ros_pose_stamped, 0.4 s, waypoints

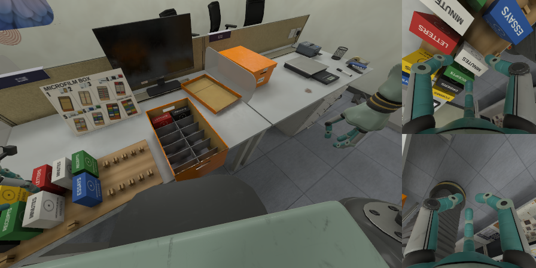R 291 -544 230, -2 1 -100, -86 -50 1, 28, tips 0 -22 147, 19 11 147, -19 11 147. L 307 529 181, 0 -1 -100, -1 -100 1, 66, tips 0 42 147, 35 -21 146, -35 -20 146. Base. Head -10 52. Camera 97 -13 624, 60 -11 -79, -17 -98 0
right_pose: {position: {x: 0.2909, y: -0.5435, z: 0.2302}, orientation: {x: 0.867, y: -0.499, z: -0.010, w: 0.000}}
right_gripper: {position: 0.0282}
right_thumb: {thumb_x: 0.0000, thumb_y: -0.0221, thumb_z: 0.1468}
right_index: {index_x: 0.0192, index_y: 0.0109, index_z: 0.1466}
right_middle: {middle_x: -0.0192, middle_y: 0.0110, middle_z: 0.1466}
left_pose: {position: {x: 0.3071, y: 0.5290, z: 0.1807}, orientation: {x: 1.000, y: -0.004, z: 0.000, w: 0.004}}
left_gripper: {position: 0.0665}
left_thumb: {thumb_x: 0.0000, thumb_y: 0.0420, thumb_z: 0.1470}
left_index: {index_x: 0.0355, index_y: -0.0211, index_z: 0.1465}
left_middle: {middle_x: -0.0351, middle_y: -0.0202, middle_z: 0.1464}
base: {forward: 0.0000, left: 0.0000, turn_left: 0.000}
head: {pan: -0.174, tilt: 0.908}

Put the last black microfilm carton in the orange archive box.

right_pose: {position: {x: 0.2910, y: -0.5441, z: 0.2300}, orientation: {x: 0.867, y: -0.499, z: -0.011, w: 0.000}}
right_thumb: {thumb_x: 0.0000, thumb_y: -0.0215, thumb_z: 0.1468}
right_index: {index_x: 0.0192, index_y: 0.0110, index_z: 0.1465}
right_middle: {middle_x: -0.0195, middle_y: 0.0112, middle_z: 0.1466}
left_pose: {position: {x: 0.2397, y: 0.6303, z: 0.1752}, orientation: {x: 0.993, y: 0.115, z: 0.000, w: 0.002}}
left_gripper: {position: 0.0663}
left_thumb: {thumb_x: 0.0000, thumb_y: 0.0417, thumb_z: 0.1470}
left_index: {index_x: 0.0359, index_y: -0.0212, index_z: 0.1464}
left_middle: {middle_x: -0.0353, middle_y: -0.0202, middle_z: 0.1464}
base: {forward: 0.0003, left: -0.0005, turn_left: 0.000}
